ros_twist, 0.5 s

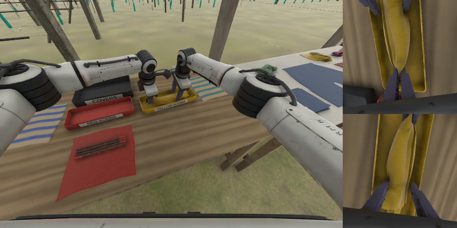R 689 -25 28, 26 14 -96, 88 36 29, 58. L 623 121 38, 27 12 -96, -88 -39 -29, 7. Base. Head 0 49. Camera 148 0 469, 66 0 -75, 0 -100 0

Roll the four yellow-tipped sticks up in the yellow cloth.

right_twist: {linear: {x: 0.000, y: 0.000, z: -0.006}, angular: {x: 0.00, y: 0.00, z: 0.00}}
right_gripper: {position: 0.030}
left_twist: {linear: {x: 0.000, y: 0.000, z: 0.000}, angular: {x: 0.00, y: 0.00, z: 0.00}}
left_gripper: {position: 0.004}
cmd_vel: {linear: {x: 0.000, y: 0.000}, angular: {z: 0.000}}
head: {pan: 0.00, tilt: 0.00}
